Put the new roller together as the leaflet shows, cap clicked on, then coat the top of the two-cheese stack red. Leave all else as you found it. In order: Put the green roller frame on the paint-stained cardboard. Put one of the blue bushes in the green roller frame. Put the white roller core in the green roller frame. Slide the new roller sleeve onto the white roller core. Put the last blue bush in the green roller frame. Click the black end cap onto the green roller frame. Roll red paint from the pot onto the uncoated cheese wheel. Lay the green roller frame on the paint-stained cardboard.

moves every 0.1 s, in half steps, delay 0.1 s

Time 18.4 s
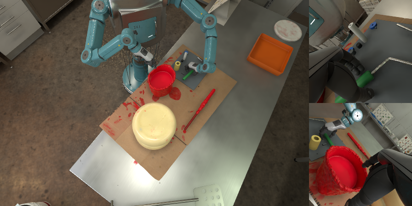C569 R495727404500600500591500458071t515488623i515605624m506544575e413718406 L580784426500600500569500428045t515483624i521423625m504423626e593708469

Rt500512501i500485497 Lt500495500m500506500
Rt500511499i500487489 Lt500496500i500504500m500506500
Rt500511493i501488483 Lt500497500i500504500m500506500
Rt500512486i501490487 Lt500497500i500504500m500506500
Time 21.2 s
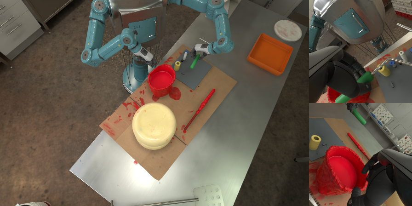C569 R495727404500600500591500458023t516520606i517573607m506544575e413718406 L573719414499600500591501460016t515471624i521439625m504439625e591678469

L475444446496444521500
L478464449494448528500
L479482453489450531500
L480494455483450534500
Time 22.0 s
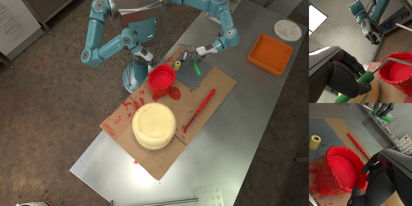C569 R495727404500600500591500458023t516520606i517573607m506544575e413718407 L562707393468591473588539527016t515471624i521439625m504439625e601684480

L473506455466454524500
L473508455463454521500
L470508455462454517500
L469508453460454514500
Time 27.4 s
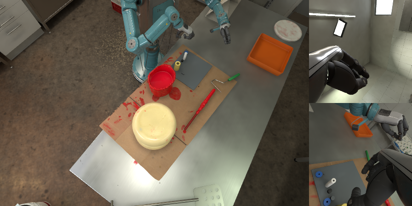C569 R552727451500600500599500484023t516520606i517573607m506544575e470718431 L613708427515526405543585530000t514458622i523448626m503449625e622734545

Lt501488496i498510496m500504498 B515498432
Lt501482492i498513494m501506497 B514498436
Lt501491497i499507498m501504499 B512498444
Lt500502500i498499500m501501500 B509499455
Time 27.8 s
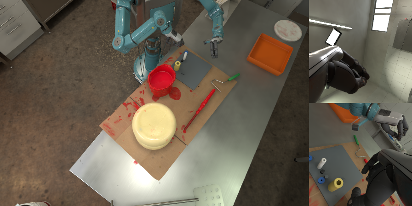C569 R535727437500600500594500465023t516520606i517573607m506544575e450718434 L589708402496526404548585521000t513453620i524453624m503450625e622734517

Lt500505501i498496501m501500500 B506500469
Lt500504501m500500499 B503500485
Lt500503501i500499501m499500500
hold
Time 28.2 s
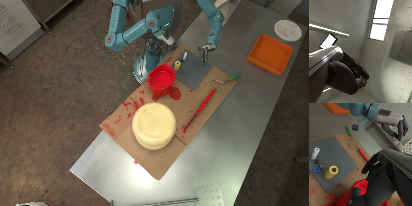C569 R527727433500600500591500458023t516520606i517573607m506544575e444718436 L578708394488526404550585517000t513456621i522449625m504449625e621734509

hold
Lm501501500
Lt500496499i499504498m501502499
Lt501489496i499508496m501505497
Lt500497500i499502499m500502499
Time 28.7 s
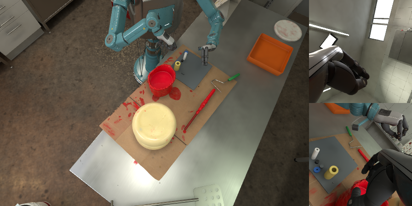C569 R527727433500600500591500458023t516520606i517573607m506544575e445718436 L579708394489526404550585517000t513457621i522450625m503450625e621734509

Lt500502501i500499501m500501500
hold
Lm500501499
L503502500501498502500t500501500i500500499m500500499
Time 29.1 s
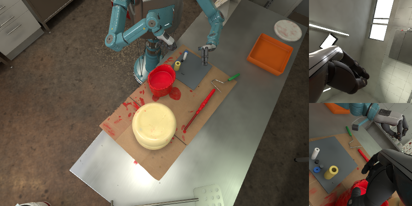C569 R527727433500600500591500458023t516520606i517573607m506544575e445718436 L579708394489526404550585517000t513457622i523449626m503450626e621734509

L511506501505496504500t499509502i501490502m500492501
L524514504512490506500t499521502i500481502m499482501
L542528508521482511500t500525501i501473501m501479500
L564540511532474515500t501519500i499481499
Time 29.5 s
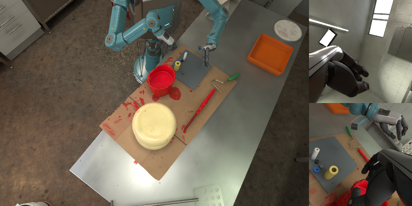C569 R527727433500600500591500458023t516520606i517573607m506544575e445718436 L585712395496536407542585531034t512479624i523429627m503431626e630722511

L580550511540470519500t501509500i499489498m501489499
L587554511543466520500t501503500
L588558512544464521500t501500500
L588558512546464523500t501500500e513434507
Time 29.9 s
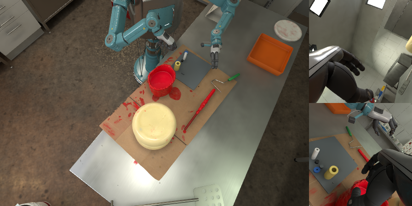C569 R527727433500600500591500458023t516520606i517573607m506544575e445718436 L602723398508560420521577560046t513484624i522423626m504423625e636706515

L589560514546464523500e508442504
L592564514544464521500t501500500e503452500
L593572519543466522500t501499500i499501499e499462496
L593574521542468521500
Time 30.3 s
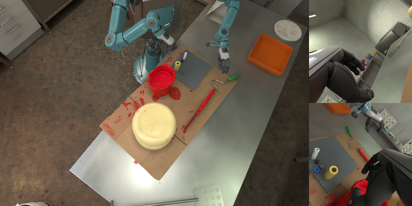C569 R527727433500600500591500458023t516520606i517573607m506544575e445718436 L621738402514583446492555583046t514484624i522423626m504423625e637696515

L590578524540468519500
L587578524538470519500
L585580525535470519500
L584578526534472517500
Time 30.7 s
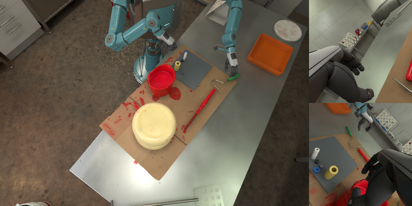C569 R527727433500600500591500458023t516520606i517573607m506544575e445718436 L640755408510596473467529590045t514484624i521424625m504423625e636693512

L580578524534474517500
L572568520529476515500
L552552518521482511500
L533534513512490506500e486516475
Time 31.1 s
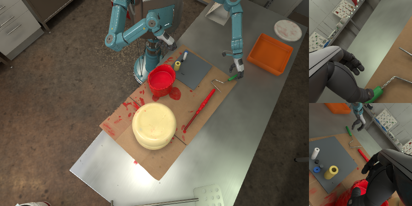C569 R527727433500600500591500458023t516520606i517573607m506544575e445718436 L654769413502600495451506587045t514484624i521424625m504423625e631698505

L516514505507494502500e489504486
L504502499
hold
hold
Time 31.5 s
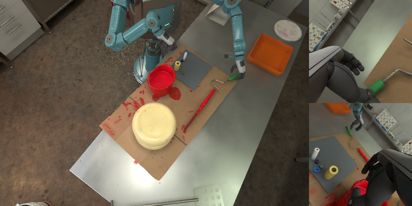C569 R527727433500600500591500458023t516520606i517573607m506544575e445718436 L656771414501600498448502586045t514484624i521424625m504423625e630699503

L500516500
L500532500
L501548502500502500500
L501554502
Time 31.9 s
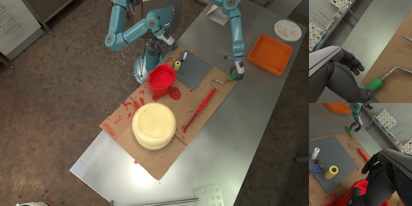C569 R527727433500600500591500458023t516520606i517573607m506544575e445718436 L656777414501600498449502586045t514484624i521424625m504423625e629702502

L501548502
L500534500
L500522500
L500518500
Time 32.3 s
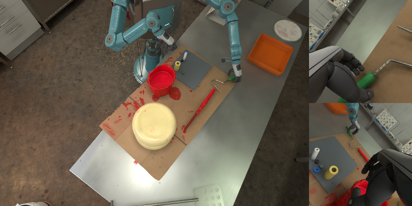C569 R527727433500600500591500458023t516520606i517573607m506544575e445718436 L656785414501600498449502586045t514484624i521424625m504423625e627708501

L500512500
hold
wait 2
Lt501496500i500504500m500505500
hold
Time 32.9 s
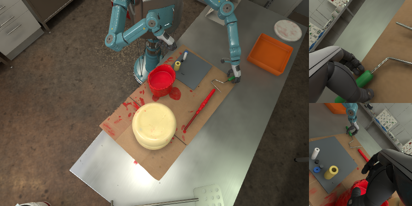C569 R527727433500600500591500458023t516520606i517573607m506544575e445718436 L656786414501600498449503586045t514483624i521424625m504423625e626709500

Lt500496500i500504500m500505500
Lt500497500i500504500m500505500
Lt500497500m500504500
Lt500497500i500503500m500505500
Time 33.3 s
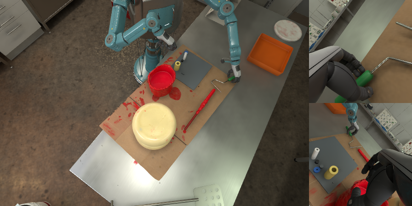C569 R527727433500600500591500458023t516520606i517573607m506544575e445718436 L656786414501600498449503586034t515479624i521429625m504430625e626709500

Lt500497500i500503500m500505500
Lt500497500i500503500m500505500
Lt500497500i500503500m500505500
Lt500497500i500503500m500505500
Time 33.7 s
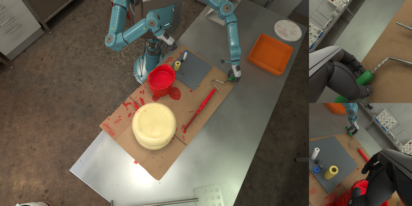C569 R527727433500600500591500458023t516520606i517573607m506544575e445718436 L656786414501600498449503586026t515475624i521433625m504436625e626709500

Lt500497500i500503500m500505500
Lt500497500i500503500m500505500
Lt500501501i500503501m500499500
Lt500501500i500503500
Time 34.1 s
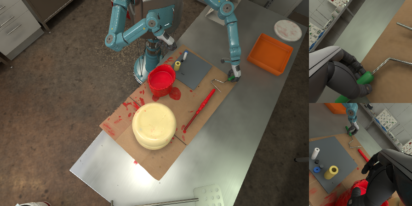C569 R527727433500600500591500458023t516520606i517573607m506544575e445718436 L656786414501600498449503586021t515474624i521437625m504440626e626709500

Li500505500
Li500505500
Lt500498500i500501500m500501500
Lt501490498i500504498m500503499
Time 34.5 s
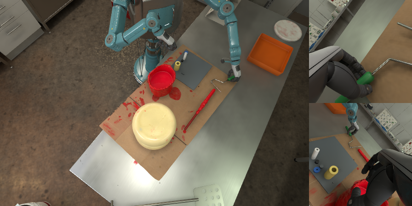C569 R527727433500600500591500458023t516520606i517573607m506544575e445718436 L656786414501600498449503586021t515475624i521441626m504438626e626709500

Lt502481495i500509496m501506497
Lt502477493i499513495m501507497
L500488500i499513495
L500466500i499514494m500508497
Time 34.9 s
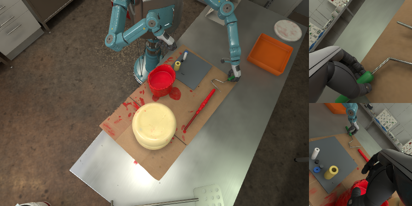C569 R527727433500600500591500458023t516520606i517573607m506544575e445718436 L656786414501600498449503586016t516471624i521440625m504440625e626708501

L502436499499502498500i500514495
L500406500500506500500e524440522
L498394501496516495500e529436531
L497400502490528487500e532444544
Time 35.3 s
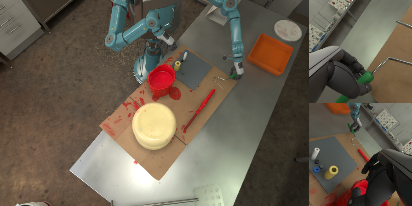C569 R527727433500600500591500458023t516520606i517573607m506544575e445718436 L657771414502600497452504588016t516472624i522441625m504440625e631698505

L498420504482534481500
L498440504474534477500
R508506507500498500500 L495460506468532475500
R523514520500494500500 L487472510464530477500
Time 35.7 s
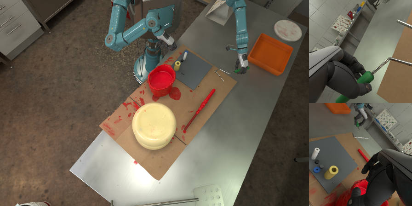C569 R527727433500600500591500458023t516520606i517573607m506544575e445718436 L657756414515597480475523594016t515472624i522441625m504440625e638692517

R545526538500490500500 L480482513464532480500
R566538555500484500500 L473488514462532481500
R575546563500482500500 L471496515464532483500
R572544563500482500500 L474500515465530484500
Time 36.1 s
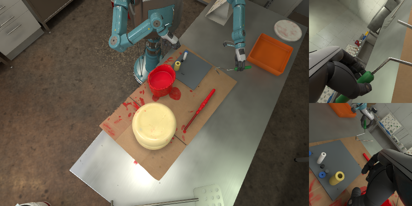C569 R538733442500600500594500466023t516520606i517573607m506544575e456723437 L652751416520585452501549587016t516472624i522441625m504440625e642704531

R567542560499482498500 L474502515469528486500
R567542557499482498500 L475504514470528488500
R568542558500482500500 L475504514469528489500
R571550561500482500500 L475506514464530490500
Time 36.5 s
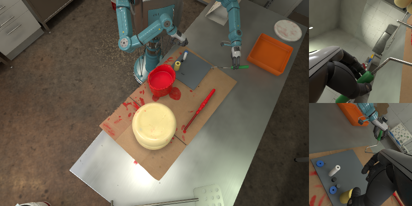C569 R552743455500600500598500479023t516520606i517573607m506544575e469727440 L646751418515570430524566571016t516472624i522441625m504440625e640721539

R574558562500482497500 L474506515463532491500
R568572558500482497500 L471506515460532491500
R558588551502482499500 L467506516455530492500
R546600540500486500500 L452506520457526493500
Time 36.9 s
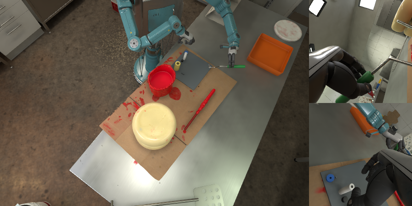C569 R567756467500600500600500492023t516520606i517573607m506544575e480734447 L640751421501547412542580543016t516472624i522441625m504440625e633736540

R537604532499488498500 L436504525464520495500
R524590522500490497500 L433502524475512497500t502478493m500506498
R511568511 L442500520
R502542503 L461500512
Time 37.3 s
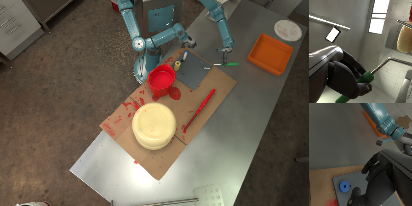C569 R574776473500600500600500500023t516520606i517573607m506544575e481741453 L627752425492526404549585519016t516472624i522441625m504440625e627743542

L484500505
R500504497
hold
R500500500
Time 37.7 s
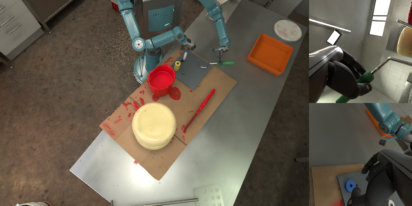C569 R574779473500600500600500500023t516520606i517573607m506544575e481742454 L624752426491526404549585519016t516472624i522441625m504440625e627744544

R500504500
R500518500 L500508500
R499532498 L500516500
R499536498 L497522500
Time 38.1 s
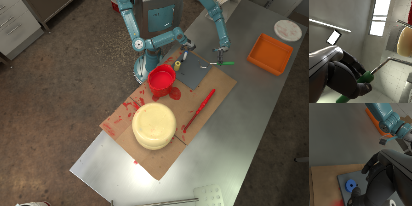C569 R574782473500600500600500500023t516520606i517573607m506544575e480744455 L624753427491526404549585519016t516472624i522441625m504440625e626744543

R499534498 L500522500
R500528500 L500522500
R500522500 L500518500
R500512500
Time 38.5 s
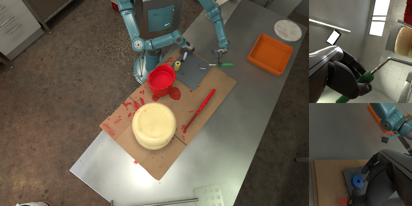C569 R574788473500600500600500500023t516520606i517573607m506544575e479746457 L624757426491526404549585519016t516472624i522441625m504440625e625746542

L500504500
hold
hold
hold
Rt501505500i501495500
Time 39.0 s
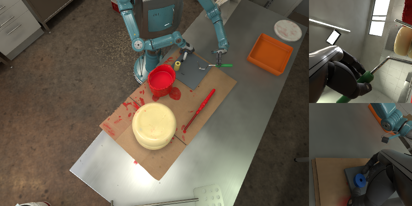C569 R574789473500600500600500500023t516520606i517573607m506544575e479746457 L624758426491526404549585519016t516472624i522441625m504440625e625746542

hold
hold
Rt500502500i500496500
Rt500502500i500496500
Rt500502500i500496500
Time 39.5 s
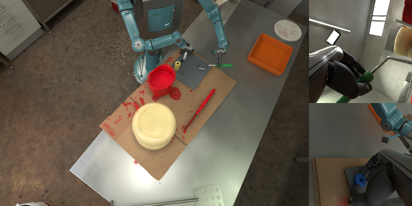C569 R574789473500600500600500500014t517526606i517566607m506544575e479746457 L624758426491526404549585519016t516472624i522441625m504440625e625746542

Rt500501500i500500501
Ri500499499m500500499
Rt500503498i500496498m500500497
Rt500504498i501495498
R500490500m500500497
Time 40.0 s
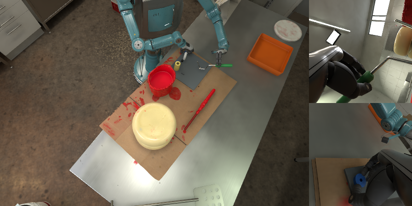C569 R574789473500600500600500500012t517527606i517565607m506544572e479746457 L624758426491526404549585519016t516472624i522441625m504440625e625746542

R500474500t500505499i501493498m500500497
R496450495500504497500m500500497e500482480
R490428490502510493500m500500497
R482410481505516491500t501505498m500500497
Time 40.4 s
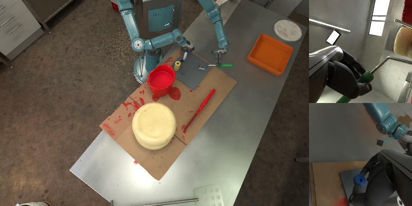C569 R573780472503600501600497497012t517527607i517565608m506544568e479743453 L624758426491526404549585519016t516472624i522441625m504440625e625746542

R479398473507520487500
R487400457509526483500m500500497
R499414440511532479500
R514442421513536475500m500500497
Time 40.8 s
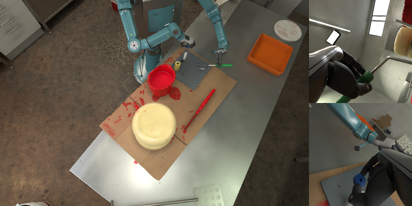C569 R571760464516599506597486478012t518527607i517565608m506544565e474740449 L624758426491526404549585519016t516472624i522441625m504440625e625746542

R529472407513538472500
R538494399512538473500
R541500400512538473500
R536506413510534477500
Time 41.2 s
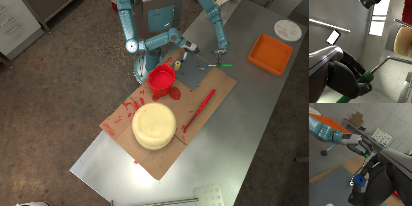C569 R579755444536593508583472451012t518527607i517565608m506544563e473743451 L624758426491526404549585519016t516472624i522441625m504440625e625746542

R531510433508526481500
R525516460503516488500e513508513
R521524484501508494500e510506510
R514522499
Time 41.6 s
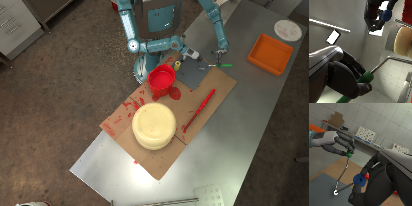C569 R585758434546589506573467440012t518527607i517565608m506544563e475745454 L624758426491526404549585519016t516472624i522441625m504440625e625746542

R507512502 Lm501507497
R501502502499500498500
hold
hold
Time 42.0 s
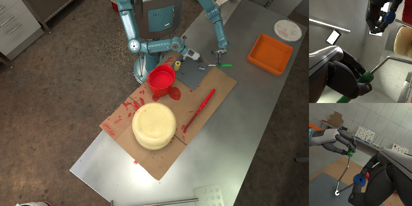C569 R585760434546588506572466440012t518527607i517565608m506544563e476746455 L624758426491526404549585519016t516472624i522441625m505440625e625746542

R502506499497502502500
R504512499495502504500
R506514501
R504512502498500501500
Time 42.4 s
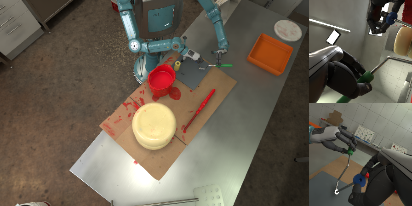C569 R586762434545589504572466440012t518527607i517565608m506544563e477746455 L624758426491526404549585519016t516472624i522441625m505440625e625746542

R504508502
R506508501
R506508501t499505498m500501500
R503508500
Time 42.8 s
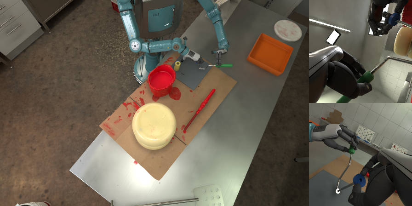C569 R587764434545589503572466440012t518527607i517565608m506544563e477746456 L624758426491526404549585519016t516472624i522441625m505440625e625746542

hold
hold
hold
R506512501
R513526500
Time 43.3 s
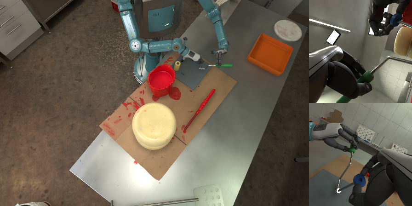C569 R587764434545589503572466440012t517527607i517565608m506545563e478747457 L624758426491526404549585519016t516472624i522441625m505440625e625746542

R517536502
R520538502
R514530502
R508518501
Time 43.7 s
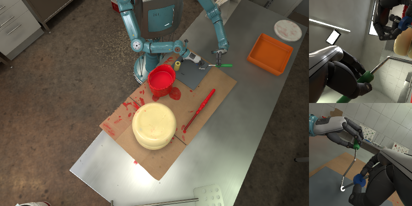C569 R591772434545589503573466440012t517527607i517565608m506545563e481748459 L624758426491526404549585519016t516472624i522441625m505440625e625746542

R506512501
R504508499
R503504500
hold
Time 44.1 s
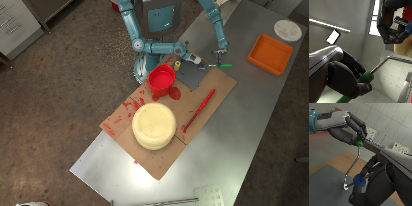C569 R592774434545589503572466440012t517527607i517565608m506545563e482748460 L624758426491526404549585519016t516472624i522441625m505440625e625746542

hold
hold
Rt500502499i501496499
Rt501500500i500499500
Rt500499500i500501500
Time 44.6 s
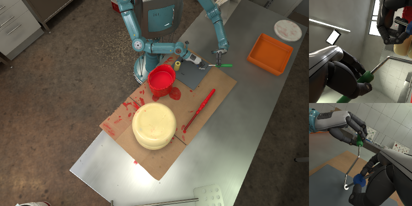C569 R592774435545589503572466440013t517527607i518565608m506545563e482748460 L624758426491526404549585519016t516472624i522441625m505440625e625746542

Rt500498500i500502500
Rt499497500i500502499
Rt499497500i499503500
Rt499495500i499506500m500499504
